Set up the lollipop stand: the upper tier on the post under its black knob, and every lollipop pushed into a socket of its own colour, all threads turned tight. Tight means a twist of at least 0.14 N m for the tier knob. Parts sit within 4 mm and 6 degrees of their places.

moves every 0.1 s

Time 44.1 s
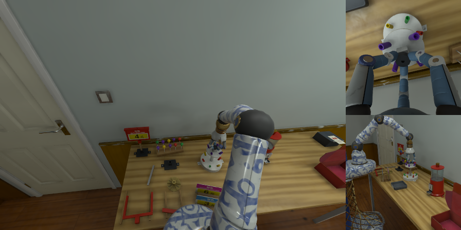C537 R568668384498600500434499575022t500480645i515509645m484511645e555559317

R502498500500554500500
R502498500500554500500
R502498500501554500500
R502498499501554500500t500523487m526481480
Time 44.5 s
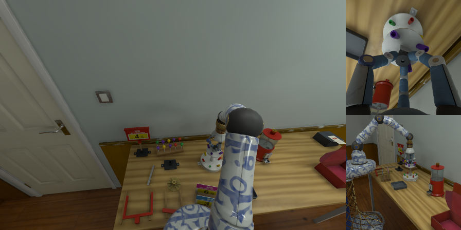C537 R569668384499600500510500599022t500480645i515509645m484511645e549559319

R502498499500554500500
R502498499500554500500
R502498499501554500500
R502498498501555500500
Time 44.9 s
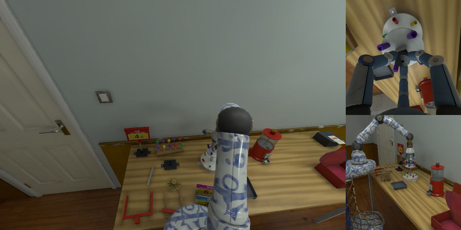C537 R569668384500600500580500560022t500480645i515509645m484510645e543560320

R502498498500555500500
R501498498500554500500t500525486i472483479m526481480
R501498498500554500500
R501498498500554500500
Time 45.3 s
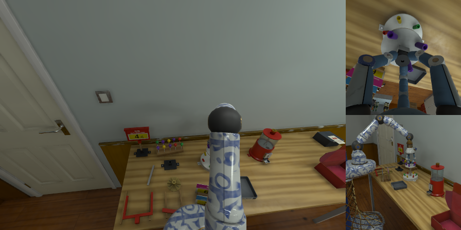C537 R569668384499600499598500481022t500479646i515509645m484510645e537561323

R500498498500554500500
R500498498501554500500
R500498499500554500500
R500498499500554500500
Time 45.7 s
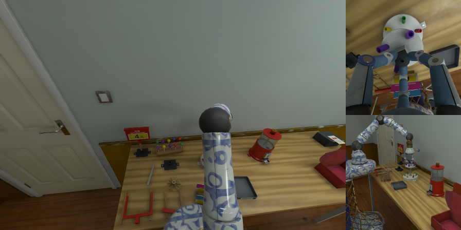C537 R569668383499600500553500415022t500479646i515509645m484510645e531563325

R500498499500554500500
R500498499500555500500i474482480m526480480
R500498500500555500500
R500498500500543500500t500513494i486490492m514489492
